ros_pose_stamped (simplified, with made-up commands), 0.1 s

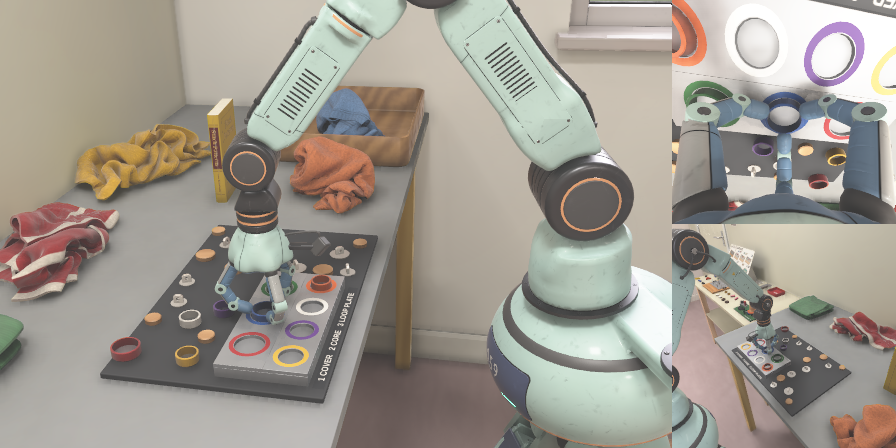R 419 -96 35, 0 0 -100, 70 71 0, 37, tips 0 -26 132, 23 14 132, -23 13 132. Base. Camera 484 840 633, -17 -88 -44, -98 20 -3
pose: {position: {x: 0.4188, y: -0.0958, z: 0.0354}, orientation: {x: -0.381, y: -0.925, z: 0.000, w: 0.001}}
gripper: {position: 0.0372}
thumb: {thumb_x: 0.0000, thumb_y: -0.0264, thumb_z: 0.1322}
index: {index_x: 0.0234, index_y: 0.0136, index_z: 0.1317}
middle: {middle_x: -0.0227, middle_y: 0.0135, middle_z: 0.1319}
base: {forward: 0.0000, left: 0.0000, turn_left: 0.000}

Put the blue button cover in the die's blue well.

pose: {position: {x: 0.4189, y: -0.0963, z: 0.0348}, orientation: {x: -0.381, y: -0.925, z: 0.000, w: 0.001}}
gripper: {position: 0.0400}
thumb: {thumb_x: 0.0000, thumb_y: -0.0284, thumb_z: 0.1322}
index: {index_x: 0.0255, index_y: 0.0147, index_z: 0.1319}
middle: {middle_x: -0.0248, middle_y: 0.0147, middle_z: 0.1321}
base: {forward: -0.0001, left: 0.0001, turn_left: 0.000}
